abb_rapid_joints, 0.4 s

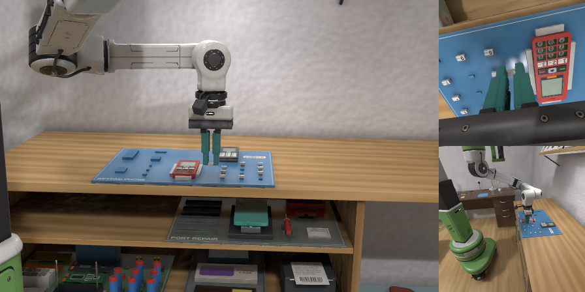R joints -58 66 102 115 -63 -90 -75, 681 -34 44, 0 0 -100, -27 96 0, 12. Torso joints 447. Base. Camera -453 -466 366, 91 33 -23, 34 -94 1
MoveAbsJ [-58.1,65.6,102.2,114.6,-62.7,-89.6,-75.0], vmax, fine, tool0;
g_MoveTo 11.9;
Set_torso [446.5];
Set_base [0.0,0.0,0.0];

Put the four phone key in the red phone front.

MoveAbsJ [-70.0,67.6,106.3,118.5,-62.6,-87.3,-68.3], vmax, fine, tool0;
g_MoveTo 9.9;
